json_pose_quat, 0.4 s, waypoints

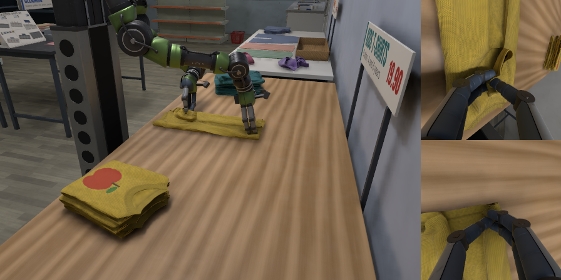R 578 -63 28, 27 -33 -90, -4 -94 33, 0, tips 0 -5 145, 12 2 147, -12 2 147. L 295 18 38, 14 -64 -76, -8 -77 64, 0, tips 0 4 144, 12 -1 147, -12 -4 146. Base. Camera 741 -1092 504, -27 85 -45, 95 30 0
{"right": {"position": [0.578, -0.063, 0.028], "rotation": [0.171, 0.975, 0.002, 0.140], "gripper": 0.000, "thumb": [0.000, -0.005, 0.145], "index": [0.012, 0.002, 0.147], "middle": [-0.012, 0.002, 0.147]}, "left": {"position": [0.295, 0.018, 0.038], "rotation": [0.341, 0.937, -0.014, 0.077], "gripper": 0.000, "thumb": [0.000, 0.004, 0.144], "index": [0.012, -0.001, 0.147], "middle": [-0.012, -0.004, 0.146]}, "base": [0.000, 0.000, 0.000]}

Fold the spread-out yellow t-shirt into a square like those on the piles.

{"right": {"thumb": [0.000, 0.027, 0.122], "index": [0.012, -0.025, 0.130], "middle": [-0.012, -0.024, 0.130]}, "left": {"position": [0.296, 0.022, 0.038], "rotation": [0.362, 0.929, -0.016, 0.075], "thumb": [0.000, -0.026, 0.122], "index": [0.012, 0.025, 0.130], "middle": [-0.012, 0.022, 0.131]}}
